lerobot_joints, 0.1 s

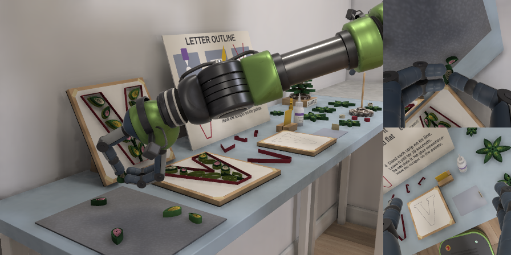R joints 12 -26 118 59 -63 66, 446 -189 205, 63 5 -78, -22 -95 -24, 126, tips 0 -75 146, 12 74 147, -12 74 147. L joints 44 -9 80 -111 4 -55, 442 516 67, 50 20 -84, 52 71 48, 3, tips 0 11 129, 12 -10 131, -12 -10 131. Torso joints 799. Base. Camera -153 919 330, 70 -67 -24, -69 -72 -1
{"right_j1.pos": 12.5, "right_j2.pos": -25.8, "right_j3.pos": 117.8, "right_j4.pos": 59.3, "right_j5.pos": -63.2, "right_j6.pos": 66.3, "right_grip.pos": 100, "right_thumb_x.pos": 0.0, "right_thumb_y.pos": -74.9, "right_thumb_z.pos": 145.6, "right_index_x.pos": 11.5, "right_index_y.pos": 73.6, "right_index_z.pos": 146.7, "right_middle_x.pos": -11.5, "right_middle_y.pos": 73.6, "right_middle_z.pos": 146.7, "left_j1.pos": 43.6, "left_j2.pos": -8.8, "left_j3.pos": 80.5, "left_j4.pos": -110.8, "left_j5.pos": 3.7, "left_j6.pos": -54.7, "left_grip.pos": 3, "left_thumb_x.pos": 0.0, "left_thumb_y.pos": 10.6, "left_thumb_z.pos": 129.4, "left_index_x.pos": 11.5, "left_index_y.pos": -10.0, "left_index_z.pos": 130.6, "left_middle_x.pos": -11.5, "left_middle_y.pos": -9.7, "left_middle_z.pos": 130.9, "t1.pos": 799.1, "forward.pos": 0.0, "left.pos": 0.0, "turn_left.pos": 0.0}

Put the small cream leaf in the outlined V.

{"right_j1.pos": 12.5, "right_j2.pos": -25.8, "right_j3.pos": 117.8, "right_j4.pos": 59.4, "right_j5.pos": -63.2, "right_j6.pos": 66.3, "right_grip.pos": 100, "right_thumb_x.pos": 0.0, "right_thumb_y.pos": -74.8, "right_thumb_z.pos": 145.6, "right_index_x.pos": 11.5, "right_index_y.pos": 73.6, "right_index_z.pos": 146.8, "right_middle_x.pos": -11.5, "right_middle_y.pos": 73.6, "right_middle_z.pos": 146.8, "left_j1.pos": 40.4, "left_j2.pos": -10.4, "left_j3.pos": 81.8, "left_j4.pos": -110.3, "left_j5.pos": -2.0, "left_j6.pos": -51.5, "left_grip.pos": 0, "left_thumb_x.pos": 0.0, "left_thumb_y.pos": 8.3, "left_thumb_z.pos": 128.2, "left_index_x.pos": 11.5, "left_index_y.pos": -7.9, "left_index_z.pos": 129.4, "left_middle_x.pos": -11.5, "left_middle_y.pos": -7.9, "left_middle_z.pos": 130.0, "t1.pos": 799.1, "forward.pos": 0.0, "left.pos": -0.1, "turn_left.pos": 0.0}
